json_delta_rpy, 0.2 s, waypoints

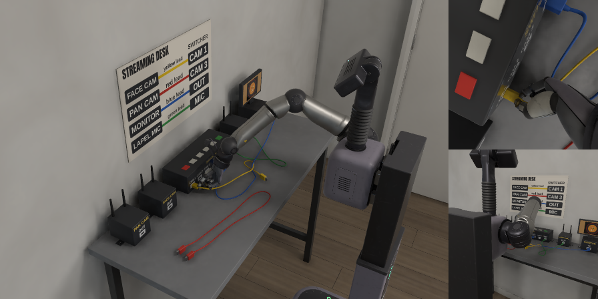R 562 175 37, 44 79 -43, -9 -44 -89, 0, tips 17 40 100, 16 56 106, 4 34 54, -8 32 49. Base. Camera -241 1347 1164, 42 -71 -56, -86 -51 0

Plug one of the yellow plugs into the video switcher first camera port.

{"arm": {"position": {"x": -0.7, "y": -0.7, "z": 0.8}, "rotation": {"roll": 0.2, "pitch": -0.4, "yaw": -0.1}, "thumb": {"thumb_x": 3.7, "thumb_y": 4.0, "thumb_z": 0.1}, "index": {"index_x": 0.7, "index_y": -5.2, "index_z": -1.0}, "middle": {"middle_x": 0.0, "middle_y": 0.0, "middle_z": -0.1}, "ring": {"ring_x": 0.0, "ring_y": 0.3, "ring_z": 0.0}}, "base": {"forward": 0.1, "left": -0.2, "turn_left": 0.0}}
